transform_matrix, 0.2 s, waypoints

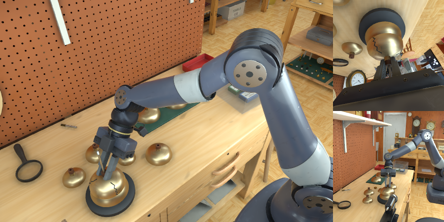R 463 376 113, -17 62 -76, -96 -28 -1, 17. Base. Camera 29 487 715, 58 -46 -67, -63 -77 -2
matrix: 0.223 -0.959 -0.173 0.463 -0.732 -0.282 0.620 0.376 -0.644 -0.012 -0.765 0.113; gripper: 0.017
base: 0.000 0.000 0.000

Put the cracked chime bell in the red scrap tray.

matrix: 0.225 -0.959 -0.175 0.462 -0.733 -0.285 0.618 0.375 -0.642 -0.011 -0.766 0.151; gripper: 0.000
base: 0.000 0.000 -0.001
